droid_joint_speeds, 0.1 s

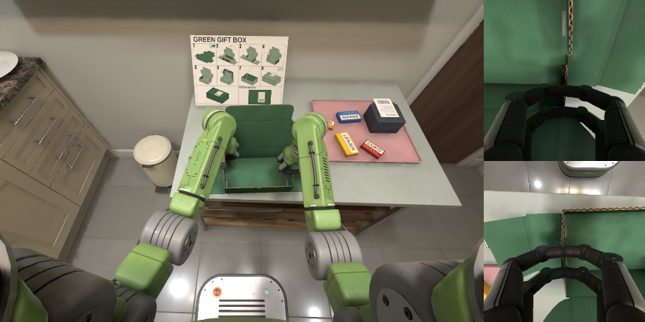R joints -3 -12 55 65 47 -129 -43, 512 -178 73, 10 1 -99, -3 100 0, 0, tips 19 -6 128, 18 5 130, -18 5 130, -18 -5 131. L joints -17 -3 55 51 30 -107 -37, 576 65 68, 26 1 -97, -3 100 0, 0, tips 18 5 128, 18 -5 128, -18 -6 130, -18 4 129. Torso joints 734. Base. Head 0 57. Camera 99 0 768, 54 0 -84, 0 -100 0

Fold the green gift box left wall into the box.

[0.00, 0.45, -0.16, -0.51, 0.05, -0.07, 0.05, 1.00, 0.000, 0.000, 0.000, 0.000, 0.000, 0.000, 0.000, -0.006, -0.010, 0.000, 0.000, 0.000, 0.00, 0.00, 0.00, 0.00, 0.00, 0.00, 0.00, 1.00, 0.000, 0.000, 0.000, 0.000, 0.000, 0.000, 0.000, 0.000, 0.000, 0.000, 0.000, 0.000, 0.000, 0.000, 0.000, 0.00, 0.00, 0.00]
